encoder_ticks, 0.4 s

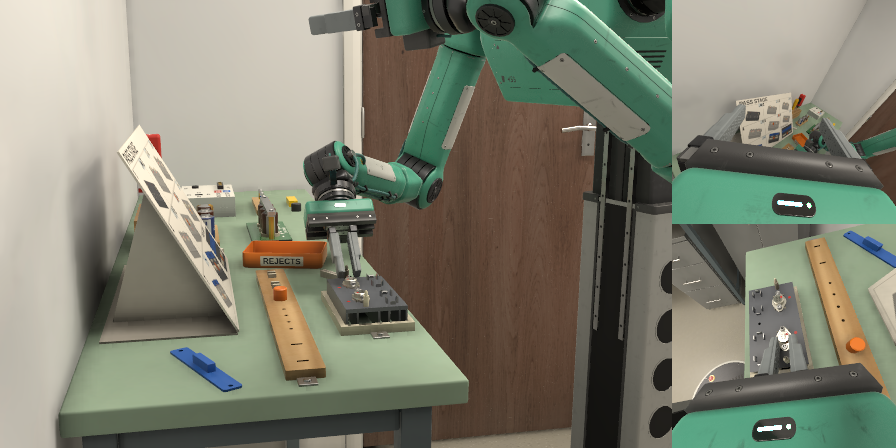R joints 11 16 -31 105 -130 67 -41, 506 2 59, 20 71 -67, 96 -28 -1, 14. L joints 30 38 -5 106 -72 64 -34, 611 223 432, 34 -94 -7, -92 -35 18, 110. Torso joints 801. Base. Camera 1067 1077 388, -44 -87 -21, -89 45 -1
2172,2228,1690,3237,569,2814,1586,14,2384,2475,1988,3249,1231,2780,1660,110,801,0,0,2048

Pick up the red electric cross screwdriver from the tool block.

2212,2261,1701,3269,619,2878,1595,56,2419,2552,1956,3266,1166,2804,1721,110,801,0,0,2048
